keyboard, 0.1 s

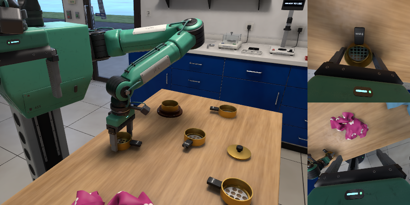R -233 168 360, 0 100 0, -66 0 -75, 110. L -114 476 673, -2 100 0, -45 0 -89, 87. Base. Camera 497, 0 43 90, 100 0 0

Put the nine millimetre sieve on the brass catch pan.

L> x27
